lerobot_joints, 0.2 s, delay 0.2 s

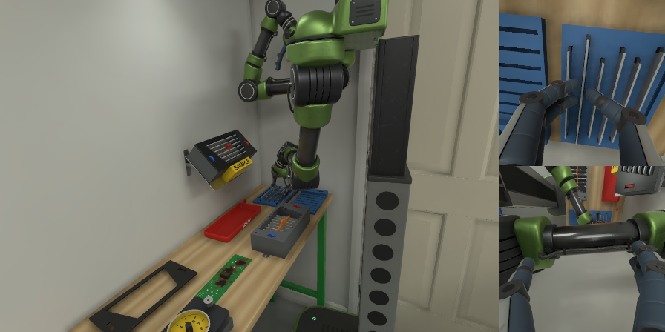R joints 2 80 130 1 110 -1, 253 -229 1513, 0 0 -100, 100 0 0, 126, tips 0 -75 146, 12 74 147, -12 74 147. L joints -67 24 74 -31 -79 -119, 344 -272 899, -7 1 -100, 99 -11 -7, 9, tips 0 14 146, 12 -12 147, -12 -12 146. Torso joints 708. Base. Camera -54 969 1471, 40 -86 -31, -92 -40 -7
{"right_j1.pos": 1.7, "right_j2.pos": 79.7, "right_j3.pos": 129.8, "right_j4.pos": 1.2, "right_j5.pos": 110.5, "right_j6.pos": -0.9, "right_grip.pos": 100, "right_thumb_x.pos": 0.0, "right_thumb_y.pos": -74.9, "right_thumb_z.pos": 145.6, "right_index_x.pos": 11.5, "right_index_y.pos": 73.6, "right_index_z.pos": 146.7, "right_middle_x.pos": -11.5, "right_middle_y.pos": 73.6, "right_middle_z.pos": 146.7, "left_j1.pos": -67.0, "left_j2.pos": 23.5, "left_j3.pos": 73.8, "left_j4.pos": -31.4, "left_j5.pos": -79.4, "left_j6.pos": -118.7, "left_grip.pos": 7, "left_thumb_x.pos": 0.0, "left_thumb_y.pos": 13.7, "left_thumb_z.pos": 145.6, "left_index_x.pos": 11.5, "left_index_y.pos": -12.1, "left_index_z.pos": 146.7, "left_middle_x.pos": -11.5, "left_middle_y.pos": -12.4, "left_middle_z.pos": 146.4, "t1.pos": 708.5, "forward.pos": 0.0, "left.pos": 0.0, "turn_left.pos": 0.0}

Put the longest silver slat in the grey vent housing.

{"right_j1.pos": 1.7, "right_j2.pos": 79.7, "right_j3.pos": 129.8, "right_j4.pos": 1.2, "right_j5.pos": 110.5, "right_j6.pos": -0.9, "right_grip.pos": 100, "right_thumb_x.pos": 0.0, "right_thumb_y.pos": -74.8, "right_thumb_z.pos": 145.6, "right_index_x.pos": 11.5, "right_index_y.pos": 73.6, "right_index_z.pos": 146.8, "right_middle_x.pos": -11.5, "right_middle_y.pos": 73.6, "right_middle_z.pos": 146.8, "left_j1.pos": -67.0, "left_j2.pos": 23.4, "left_j3.pos": 72.4, "left_j4.pos": -31.6, "left_j5.pos": -78.0, "left_j6.pos": -117.8, "left_grip.pos": 7, "left_thumb_x.pos": 0.0, "left_thumb_y.pos": 13.7, "left_thumb_z.pos": 145.0, "left_index_x.pos": 11.5, "left_index_y.pos": -12.1, "left_index_z.pos": 147.5, "left_middle_x.pos": -11.5, "left_middle_y.pos": -12.5, "left_middle_z.pos": 146.3, "t1.pos": 708.5, "forward.pos": 0.0, "left.pos": 0.0, "turn_left.pos": 0.0}
